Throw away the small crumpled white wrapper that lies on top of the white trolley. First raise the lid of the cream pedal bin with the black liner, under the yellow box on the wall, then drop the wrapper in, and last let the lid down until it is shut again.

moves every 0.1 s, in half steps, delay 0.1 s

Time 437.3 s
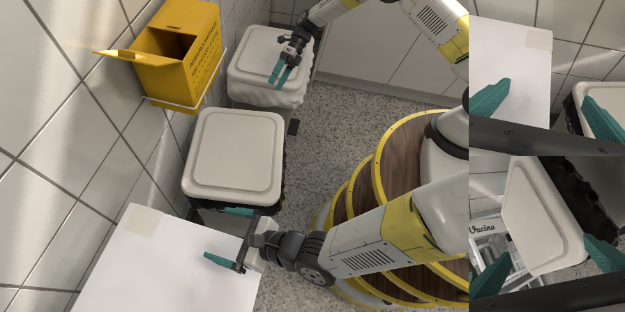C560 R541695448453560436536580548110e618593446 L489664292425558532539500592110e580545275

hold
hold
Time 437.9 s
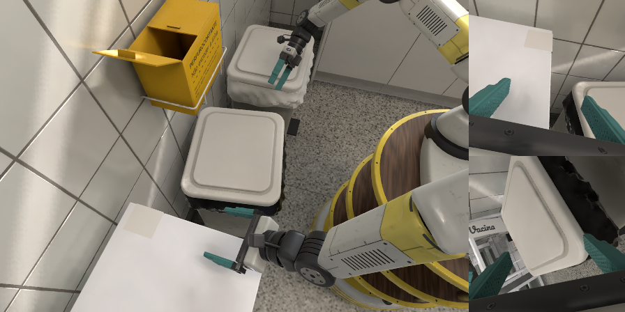C560 R541695448453560436536580548110e618594446 L489664292425558532539500592110e580545275

hold
hold
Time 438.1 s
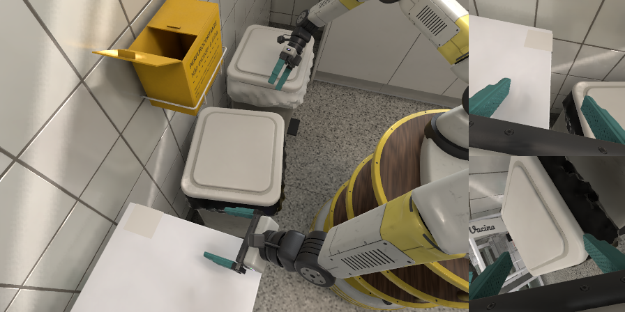C560 R541695448453560436536580548110e618594446 L489664292425558532539500592110e580545275

done
